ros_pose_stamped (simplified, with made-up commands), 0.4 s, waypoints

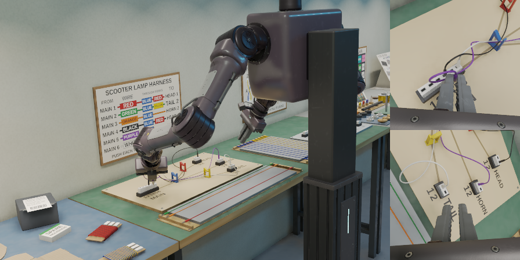R 389 -106 931, 50 19 -85, 86 -24 45, 10. L 455 299 857, 58 -40 -71, -57 -82 0, 4. Base. Camera -939 1242 1442, 75 -62 -24, -65 -76 -5
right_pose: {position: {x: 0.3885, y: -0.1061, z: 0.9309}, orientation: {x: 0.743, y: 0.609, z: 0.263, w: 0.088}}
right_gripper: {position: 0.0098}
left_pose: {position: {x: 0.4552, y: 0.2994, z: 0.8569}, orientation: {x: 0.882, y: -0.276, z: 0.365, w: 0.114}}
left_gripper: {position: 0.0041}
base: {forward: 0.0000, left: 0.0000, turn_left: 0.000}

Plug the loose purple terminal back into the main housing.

right_pose: {position: {x: 0.4590, y: 0.0314, z: 0.8894}, orientation: {x: 0.786, y: 0.586, z: 0.186, w: -0.063}}
right_gripper: {position: 0.0099}
left_pose: {position: {x: 0.4554, y: 0.3002, z: 0.8565}, orientation: {x: 0.882, y: -0.276, z: 0.365, w: 0.114}}
left_gripper: {position: 0.0000}
base: {forward: -0.0002, left: 0.0000, turn_left: 0.000}
